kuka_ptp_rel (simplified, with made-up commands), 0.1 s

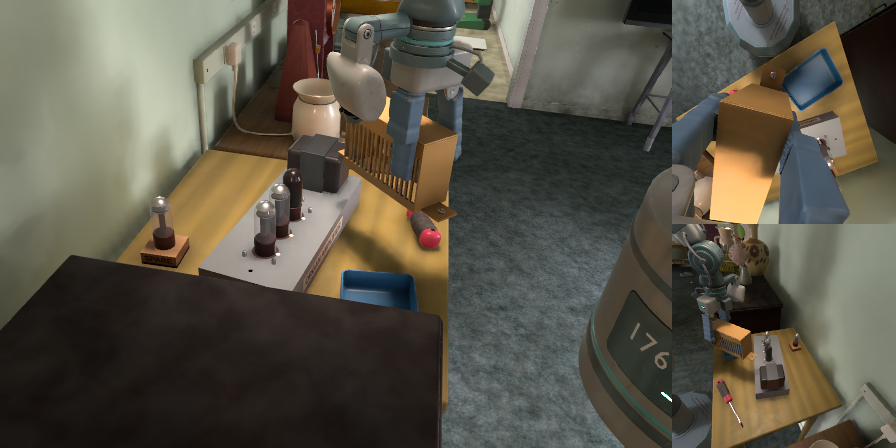R joints 44 23 126 0 31 34, 335 -294 197, 0 0 -100, 98 21 0, 62. Torso joints 265. Base. Camera 672 227 519, -36 -75 -56, -92 39 7

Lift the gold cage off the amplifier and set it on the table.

PTP_REL {A1 0.50, A2 0.83, A3 2.23, A4 -0.51, A5 -3.26, A6 -3.11}
GRIP(50.4)
